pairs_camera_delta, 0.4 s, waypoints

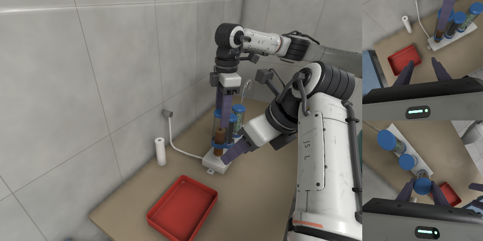R 136 -6 662, 2 85 53, 11 52 -85, 54. L 141 84 505, -27 52 81, 82 -31 48, 60. Base. Camera 549, -2 -85 -53

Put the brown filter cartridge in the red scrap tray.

R: position x=+15 y=-70 z=-40 rotation rx=+0.1 ry=+0.0 rz=+0.0 grip=-9 | L: position x=+2 y=-5 z=+10
